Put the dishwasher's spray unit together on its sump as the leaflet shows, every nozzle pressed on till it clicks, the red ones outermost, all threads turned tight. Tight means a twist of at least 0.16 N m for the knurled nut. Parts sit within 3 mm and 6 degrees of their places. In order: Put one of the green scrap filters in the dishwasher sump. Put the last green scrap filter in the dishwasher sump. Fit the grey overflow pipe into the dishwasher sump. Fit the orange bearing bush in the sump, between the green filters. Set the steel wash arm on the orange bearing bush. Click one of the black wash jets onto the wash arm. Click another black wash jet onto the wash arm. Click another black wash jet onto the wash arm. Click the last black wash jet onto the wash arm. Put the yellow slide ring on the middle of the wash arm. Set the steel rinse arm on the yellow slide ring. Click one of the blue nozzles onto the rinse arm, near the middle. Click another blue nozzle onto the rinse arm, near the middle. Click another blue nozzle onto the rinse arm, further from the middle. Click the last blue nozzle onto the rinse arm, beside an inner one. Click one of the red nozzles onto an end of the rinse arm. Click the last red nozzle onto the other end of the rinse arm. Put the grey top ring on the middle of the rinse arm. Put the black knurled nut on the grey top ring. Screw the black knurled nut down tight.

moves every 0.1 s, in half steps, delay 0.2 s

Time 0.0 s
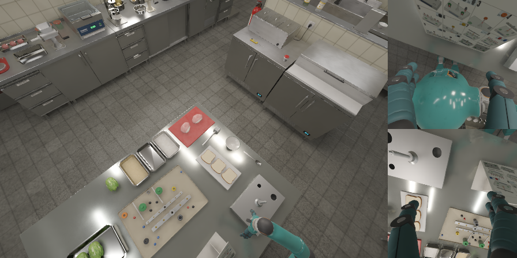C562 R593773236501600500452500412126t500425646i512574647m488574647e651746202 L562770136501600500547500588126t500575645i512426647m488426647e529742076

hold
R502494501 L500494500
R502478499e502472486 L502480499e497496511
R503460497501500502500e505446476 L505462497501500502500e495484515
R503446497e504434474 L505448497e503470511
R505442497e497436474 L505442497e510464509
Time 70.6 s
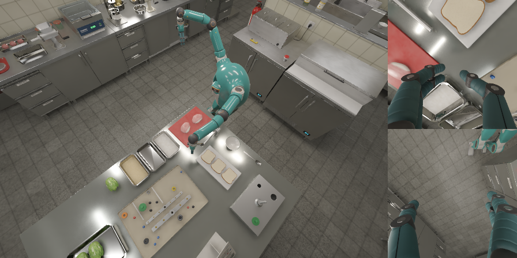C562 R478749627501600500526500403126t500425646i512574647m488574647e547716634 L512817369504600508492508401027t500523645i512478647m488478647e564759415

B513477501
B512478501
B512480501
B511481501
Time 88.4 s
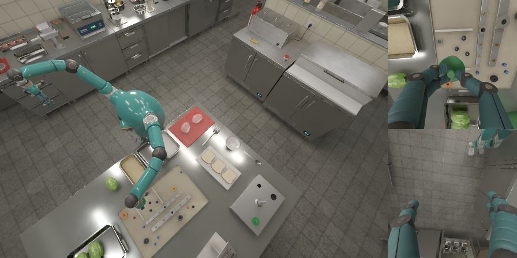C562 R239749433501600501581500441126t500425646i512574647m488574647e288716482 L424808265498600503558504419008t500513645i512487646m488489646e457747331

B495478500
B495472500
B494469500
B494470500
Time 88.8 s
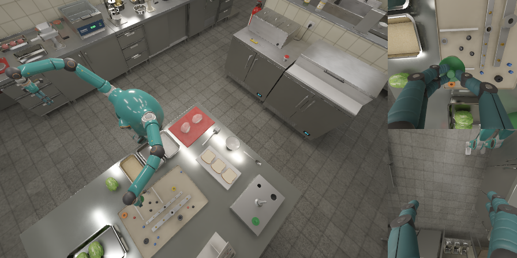C562 R235749438500600501581500442126t500425646i512574647m488574647e285716487 L420808270498600503559504419008t500513645i512487646m488489646e453747335

B495473500
B496478500
B497485500
hold
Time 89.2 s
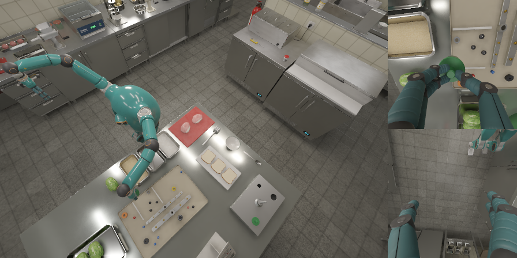C562 R225749448501600501581500441126t500425646i512574647m488574647e275716496 L410808280498600503558504419008t500513645i512487646m488489646e444747344

B497500499
B492502499
B484502499
B477501499
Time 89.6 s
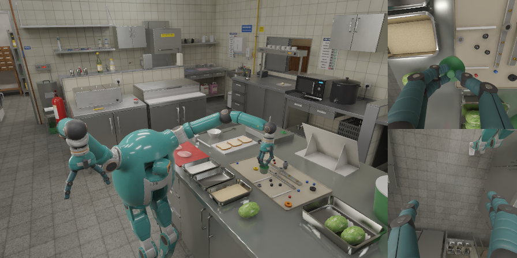C522 R401640451499600501577500564126t500425646i512574647m488574647e365607511 L609698589496600499593504537008t500513645i512487646m488489646e553637636

B470501498
B464502498
B458503498
B453504497
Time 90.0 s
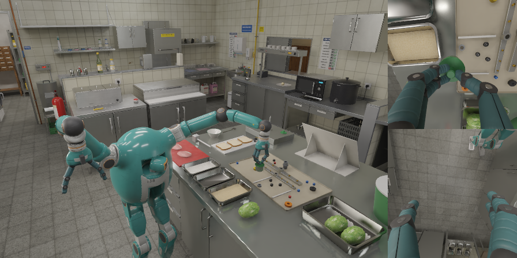C522 R393640460499600501577500564126t500425646i512574647m488574647e359606518 L602698597496600499593504536008t500513645i512487646m488489646e548637643

B447504497
B443504496
B439504496
B435505496
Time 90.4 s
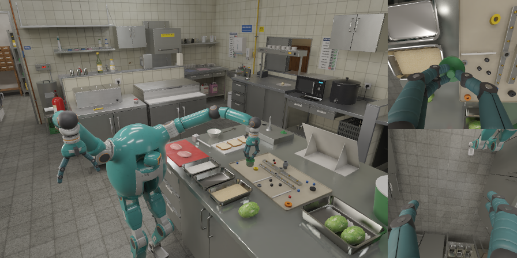C522 R380640478499600501578500563126t500425646i512574647m488574647e347607535 L590698613496600499593504535008t500513645i512487646m488489646e537637659

B432505496
B430506496
B429506496
B428505496
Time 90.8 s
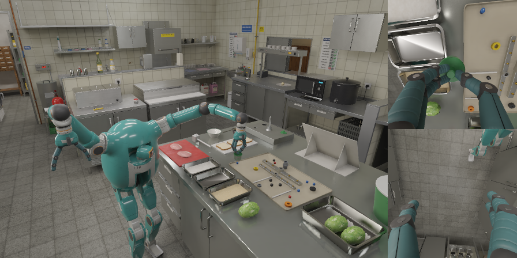C522 R362640502499600501578500562126t500425646i512574647m488574647e330607559 L574698634496600499594504534008t500513645i512487646m488489646e521637680

B428505496
B427505496
B428506496
B430506496
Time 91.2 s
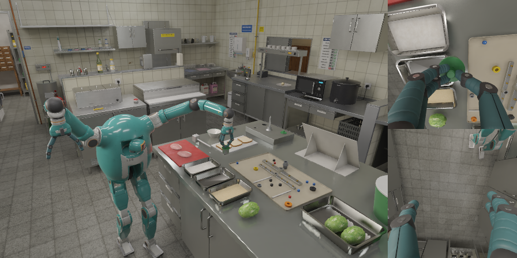C522 R342640528499600501579500561126t500425646i512574647m488574647e311607586 L556698658496600499594504533008t500513645i512487646m488489646e504637704

B433505496
B436505496
B439504496
B443504496
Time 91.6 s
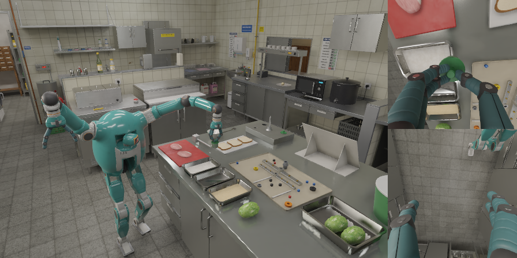C522 R324640554499600501580500560126t500425646i512574647m488574647e293606612 L539698681496600499595504532008t500513645i512487646m488489646e487637728

B448504497
B454504497
B460503498
B465502498
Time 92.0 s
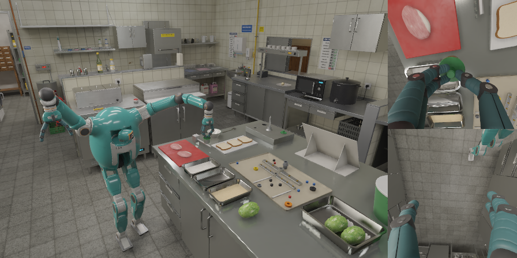C522 R309640575500600501580500559126t500425646i512574647m488574647e278607634 L525698699496600499595504531008t500513645i512487646m488489646e474637748

B471502498
B478502498
B485501499
B491501500
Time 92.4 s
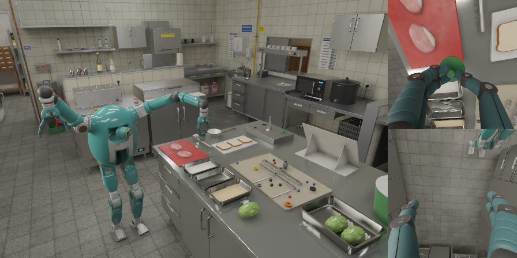C522 R300640587500600501581500559126t500425646i512574647m488574647e270607647 L518698710496600499595504530008t500513645i512487646m488489646e466637760

B496501500
B495504499
B489509497
B482515496
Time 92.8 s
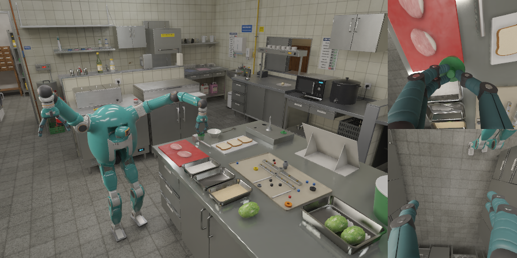C522 R299640590499600501581500559126t500425646i512574647m488574647e267607652 L516698713496600499595504530008t500513645i512487646m488489646e464637764

B476520495
B471524493
B466527492
B462530491
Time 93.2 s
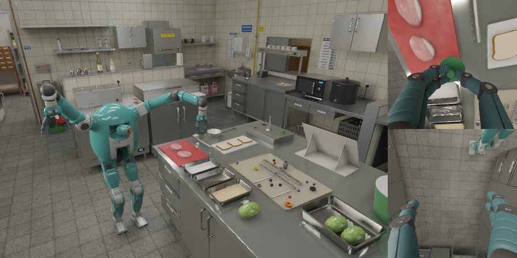C522 R298640601499600501582500558126t500425646i512574647m488574647e267607661 L517698721496600499596504529008t500513645i512487646m488489646e465637771

B459533490
B457536490
B455537490
B455538489
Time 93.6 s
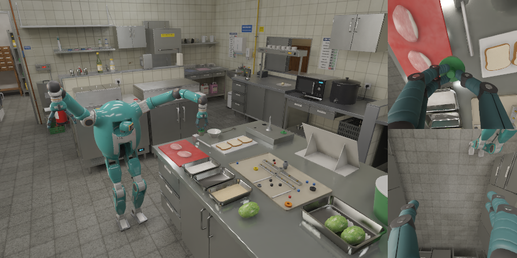C522 R295640623500600501583500555126t500425646i512574647m488574647e266607683 L517698737496600499596504526008t500513645i512487646m488489646e467637788

B455537489
B456536489
B458534490
B461532491
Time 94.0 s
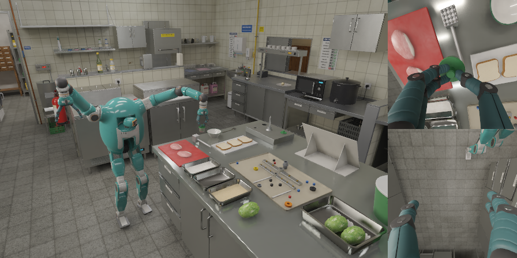C522 R293640650499600501585500553126t500425646i512574647m488574647e266607711 L519698757496600499597504523008t500513645i512487646m488489646e470637810

B465529492
B469526493
Lt500493498m500505498 B474522494
B480517495
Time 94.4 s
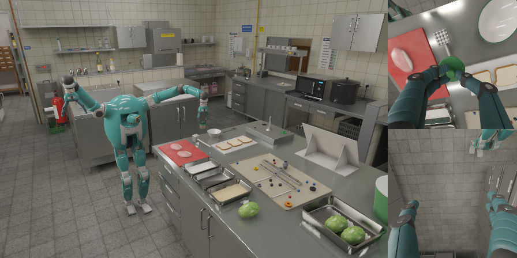C522 R292640673499600501586500550126t500425646i512574647m488574647e267607735 L521698774496600499598504521008t500513645i512487646m488489646e474637828

B485512496
B491506498
hold
B501501500
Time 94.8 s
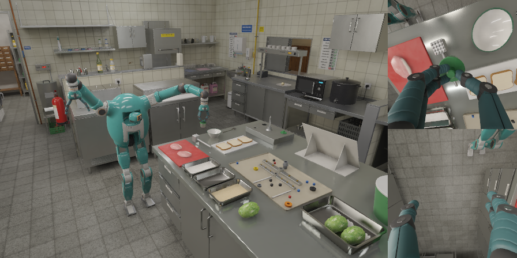C522 R292639684499600501587500549126t500425646i512574647m488574647e268606748 L522698781496600499598504519008t500513646i512487646m488489646e476637838

B501504500
B500506500
B500508500
B501511500
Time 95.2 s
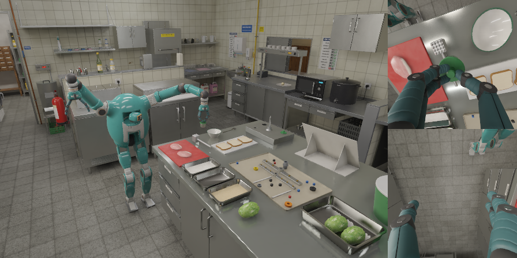C522 R293640684500600501587500549126t500425646i512574647m488574647e268607749 L523698781496600499598504519008t500513646i512487646m488489646e476637839

B501513500
B501514500
B501516500
B501518500
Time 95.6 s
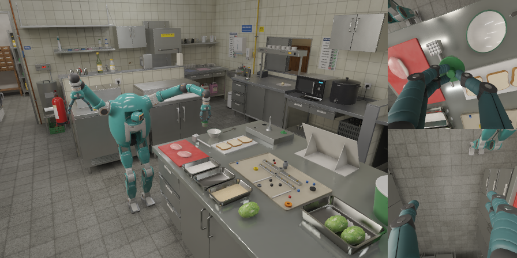C522 R297640686500600501587500549126t500425646i512574647m488574647e272606751 L527698784496600499598504519008t500513646i512487646m488489646e480637841

B501520500
B502522500
B502524500
B502525500
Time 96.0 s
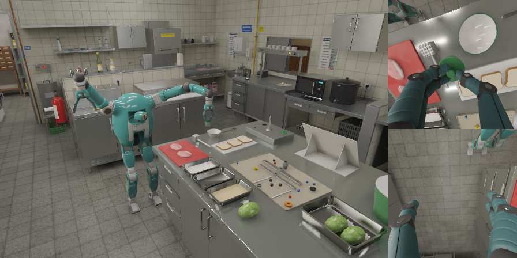C522 R304640690500600501587500549126t500425646i512574647m488574647e279607755 L534698788496600499598504519008t500513646i512487646m488489646e487637844

B502527499
B502529499
B503530500
B503531500
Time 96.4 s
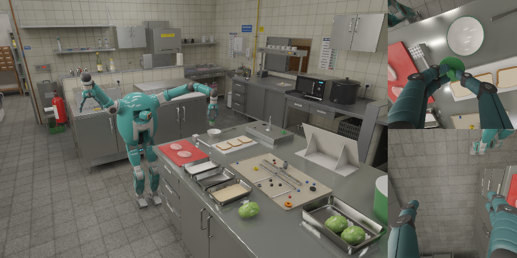C522 R314640695500600501587500549126t500425646i512574647m488574647e289607759 L545698792496600499598504519008t500513646i512487646m488489646e497637848

B503533500
B502534500
B502535500
B503536500
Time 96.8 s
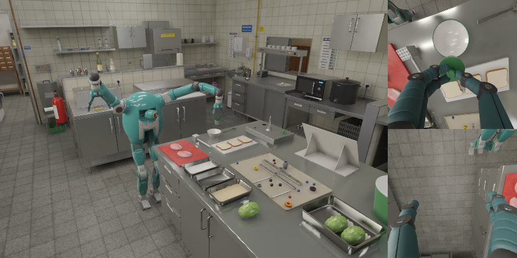C522 R327640700500600501587500549126t500425646i512574647m488574647e301607765 L557698798496600499598504519008t500513646i512487646m488489646e510637854

B503537500
B503538500
B503539500
B503540500
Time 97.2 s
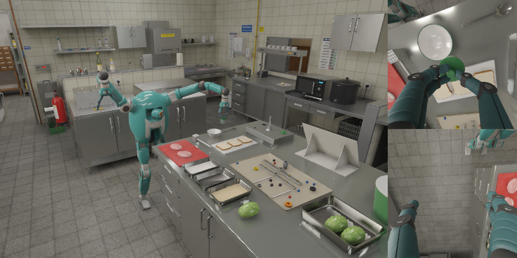C522 R342640707500600501587500549126t500425646i512574647m488574647e315606772 L572698804496600499598504519008t500513646i512487646m488489646e524637861

Lt500492496i500506498 B503540500
B503540500
B504540499
B504541499
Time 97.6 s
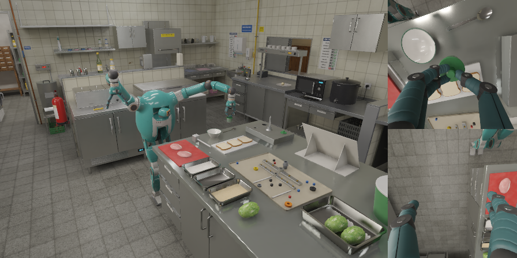C522 R357640715500600501587500549126t500425646i512574647m488574647e331607779 L587698812496600499598504519008t500513646i512487646m488489646e539637868

B503541500
B503541500
B503541500
B503540500
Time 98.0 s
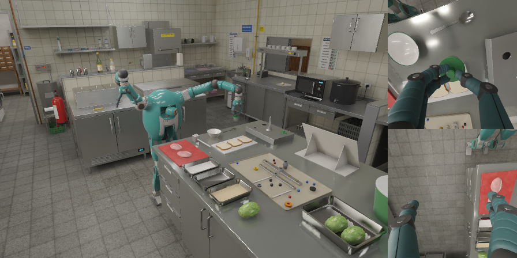C522 R373640722499600501587500549126t500425646i512574647m488574647e347607787 L604698819496600499598504519008t500513645i512487646m488489646e555637875

B503540500
B503539500
B503539500
B503538500
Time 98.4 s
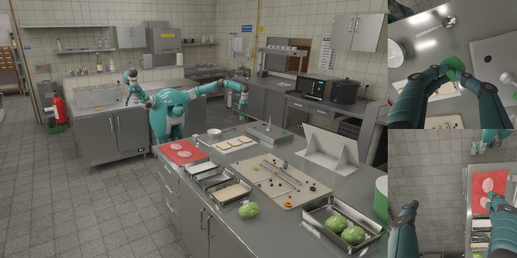C522 R389640730500600501587500549126t500425646i512574647m488574647e363607794 L619698826496600499598504519008t500513645i512487646m488489646e571637883

B503538500
B503537500
B503535499
B503534499
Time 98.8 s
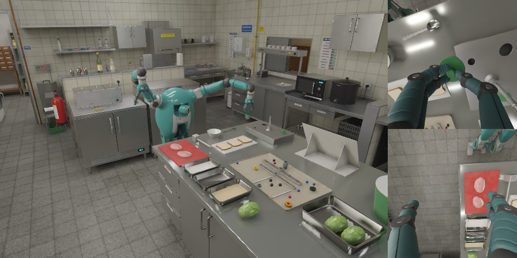C522 R404640737499600501587500549126t500425646i512574647m488574647e378607801 L635698834496600499598504519008t500513645i512487646m488489646e587637890

B503533500
B502532500
B502531500
B502529500
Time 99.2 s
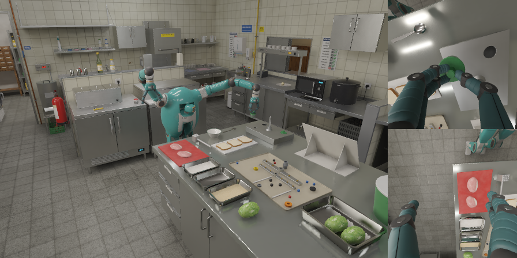C522 R417640743499600501587500549126t500425646i512574647m488574647e392607807 L648698839496600499598504519008t500513645i512487646m488489646e600637896

B502527500
B502526500
B502524500
B502522500
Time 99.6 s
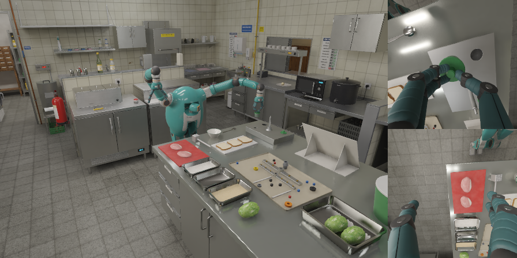C522 R428640748499600501587500549126t500425646i512574647m488574647e403607813 L658698844496600499598504519008t500513645i512487646m488489646e612637901

B502521500
B502519500
B501517500
B501514500
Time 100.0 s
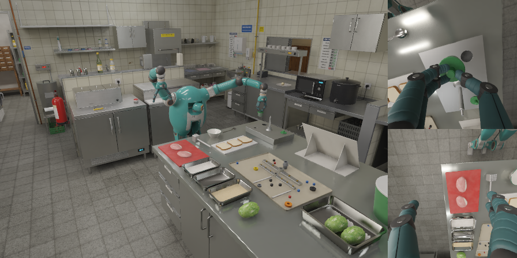C522 R437640752499600501587500549126t500425646i512574647m488574647e412607817 L668698849496600499598504519008t500513645i512487646m488489646e621637905

B501513500
B501511500
B501509500
B500506500
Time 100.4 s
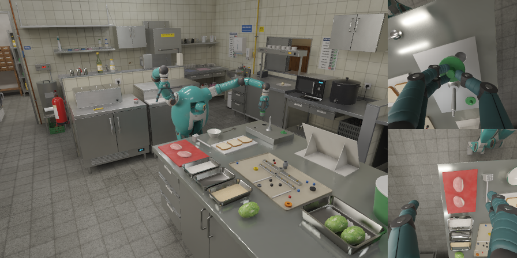C522 R443640755500600501587500549126t500425646i512574647m488574647e418606820 L673698851496600499598504519008t500513645i512487646m488489646e627637908

B500504500
hold
hold
hold
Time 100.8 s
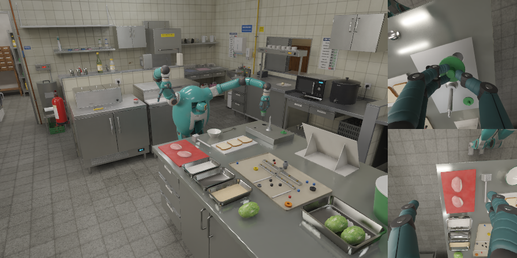C522 R445640756499600501587500549126t500425646i512574647m488574647e421607821 L676698852496600499598504519008t500513645i512487646m488489646e630637909

L507512496
L515528494502500499500
L517548493
L517558493502500499500
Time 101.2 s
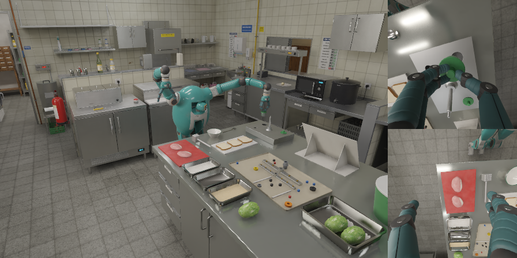C522 R445640756500600501587500549126t500425646i512574647m488574647e421606821 L676699852496600499598504519008t500513645i512487646m488489646e630638909

L513554494
L507542496
L503522497
hold
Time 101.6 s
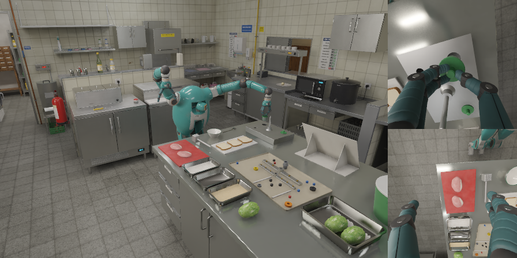C522 R445640756499600501587500549126t500425646i512574647m488574647e421607821 L680711851496600501598503519008t500513645i512487646m488489646e631643904

hold
hold
L502514501
L502528501502500499500
L502536501502500501500
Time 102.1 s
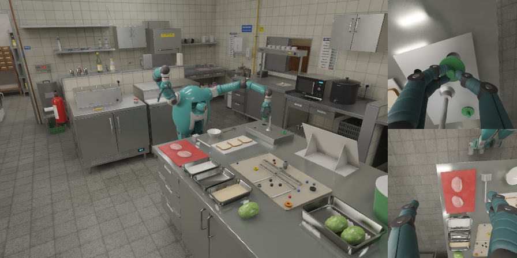C522 R445640756500600501587500549126t500425646i512574647m488574647e421607821 L680713850497600501598503519008t500513645i512487646m488489646e631644903

L502532501
L502524499
L499514498
L498510501
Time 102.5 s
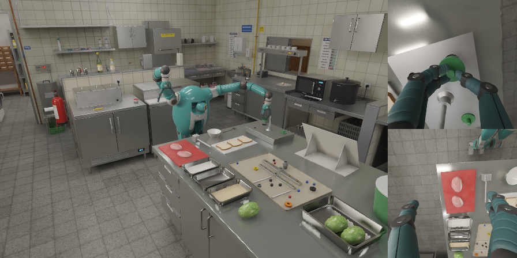C522 R445640756499600501587500549126t500425646i512574647m488574647e421607821 L681720851496600502598503519008t500513645i512487646m488489646e632647902

L498508501
L500508500
L500510500
hold
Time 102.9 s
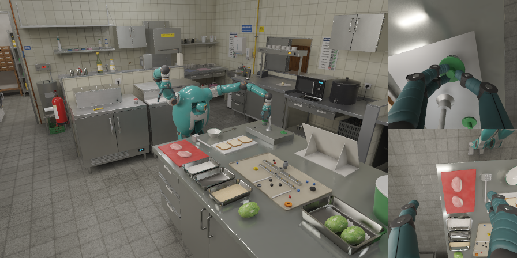C522 R445640756500600501587500549126t500425646i512574647m488574647e421607821 L681722851496600502598503519008t500513645i512487646m488489646e632648902

hold
hold
L500512500
L500524500
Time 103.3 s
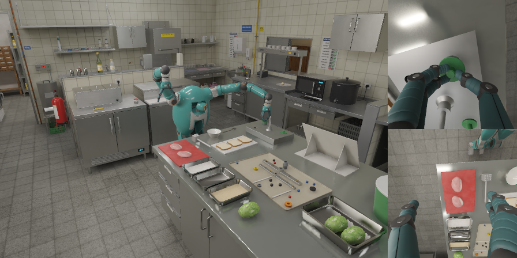C522 R445640756499600501587500549126t500425646i512574647m488574647e421607821 L681723851496600502598503519008t500513645i512487646m488489646e632649902

L500530500
L502528499
L500522500t500493497i500507497
L500516500
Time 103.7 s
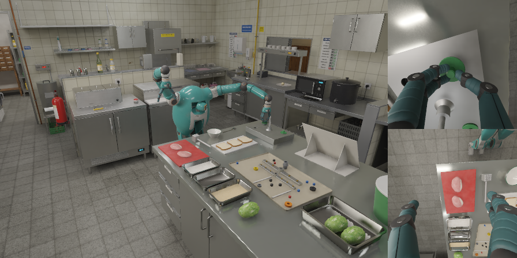C522 R445640756499600501587500549126t500425646i512574647m488574647e421607821 L681728851496600502598503519008t500513645i512487646m488489646e632651901

L500508500
hold
hold
Lt500494498i500505498m500504498
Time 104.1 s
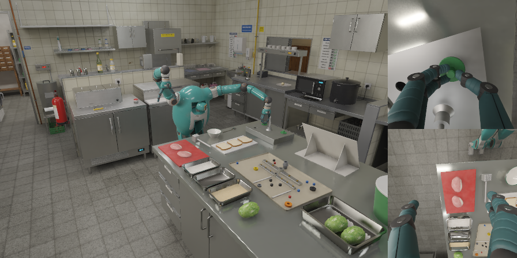C522 R445640756500600501587500549126t500425646i512574647m488574647e421607821 L681731851496600502598503519008t500513645i512487646m488489646e633652901

Lt500498500i500502500m500501500
Lt500501500i500499500m500499500
Lt500502500i500498500m500498500
Lt500503500i500497500m500497500
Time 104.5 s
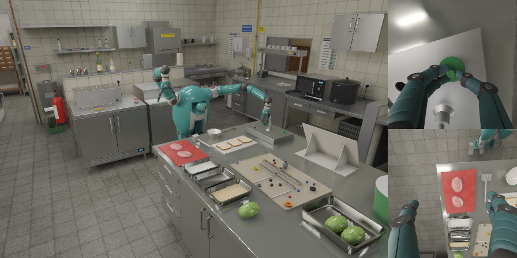C522 R445640756500600501587500549126t500425646i512574647m488574647e421607821 L681731851496600502598503519009t500514646i512487647m488488646e633652901

Lt500504500i500496500m500495500
Lt500507500i500492500m500491500
Li500494500
hold
Lt500502500
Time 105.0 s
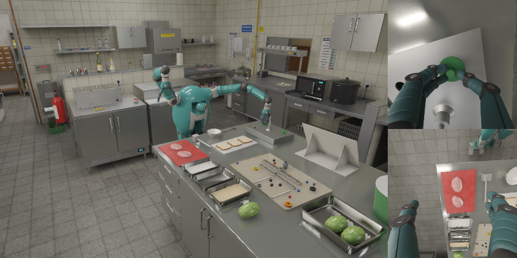C522 R445640756499600501587500549126t500425646i512574647m488574647e421607821 L681731851496600502598503519018t500519646i512482647m488483646e633652901

hold
hold
L500490500t500507500i500493500m500493501
L500478500
L500462500m500494500
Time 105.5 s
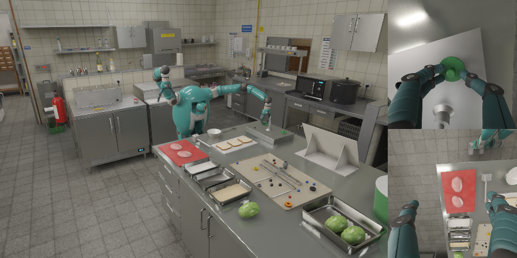C522 R445640756499600501587500549126t500425646i512574647m488574647e421607821 L681731851496600502598503519027t500523646i512478647m488478646e633652901

L500448500
L500438500
L500432500
L500430500e491468498
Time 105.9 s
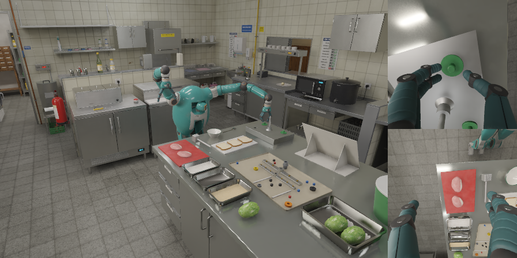C522 R445640756499600501587500549126t500425646i512574647m488574647e421607821 L681724851496600502598503519040t500529646i512472647m488472647e632649902

L498436501
L498460501
hold
L502500499
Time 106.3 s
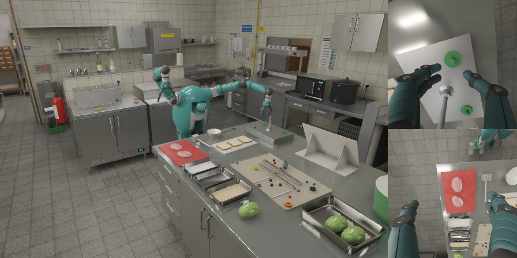C522 R445640756499600501587500549126t500425646i512574647m488574647e421606821 L681709851496600501598503519041t500530646i512471647m488471646e631643903

hold
L500500500
hold
B500499500
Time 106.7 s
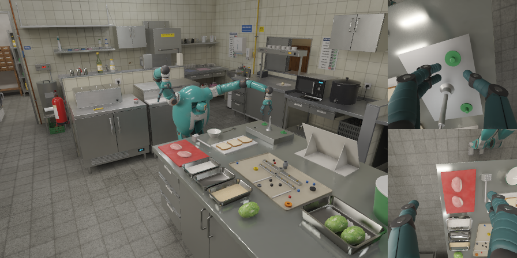C522 R445640756499600501587500549126t500425646i512574647m488574647e421606821 L681707851496600502598503519041t500530646i512471647m488471646e630642902

B500497500
B500495499
B500493499
B500491498
B500489498
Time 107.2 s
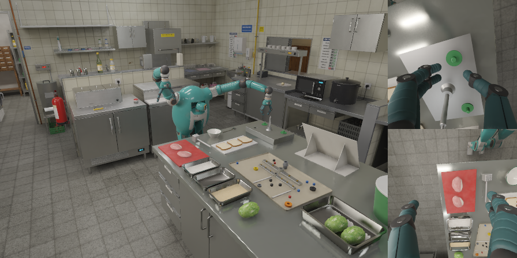C522 R444640755499600501587500549126t500425646i512574647m488574647e420606821 L680708850496600502598504519041t500530646i512471647m488471646e629642902

B500487498
B500486498
B500484497
B500482497
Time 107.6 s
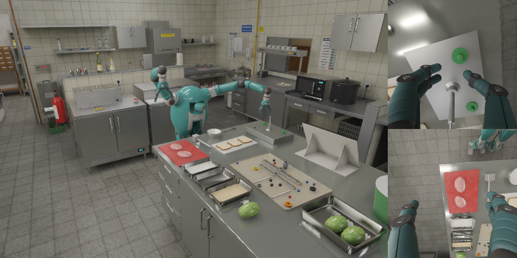C522 R439640753499600501588500548126t500425646i512574647m488574647e416606819 L675708846496600502598504518041t500530646i512471647m488471646e625642899

B500479497
B500478497
B500476496
B500475496
